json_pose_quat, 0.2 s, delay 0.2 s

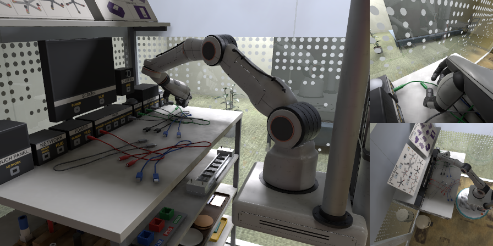R 675 -497 32, 30 -40 -87, -80 -60 0, 15, tips 24 41 155, 24 92 157, 9 62 105, -14 57 93, -30 55 84. Base. Camera 2 884 415, 39 -87 -30, -91 -41 -1
{"arm": {"position": [0.675, -0.497, 0.032], "rotation": [0.115, 0.863, -0.434, 0.232], "gripper": 0.015, "thumb": [0.024, 0.041, 0.155], "index": [0.024, 0.092, 0.157], "middle": [0.009, 0.062, 0.105], "ring": [-0.014, 0.057, 0.093], "little": [-0.030, 0.055, 0.084]}, "base": [0.000, 0.000, 0.000]}

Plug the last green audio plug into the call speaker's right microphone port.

{"arm": {"position": [0.683, -0.483, 0.009], "rotation": [0.124, 0.852, -0.453, 0.230], "gripper": 0.009, "thumb": [0.025, 0.044, 0.154], "index": [0.025, 0.088, 0.156]}}
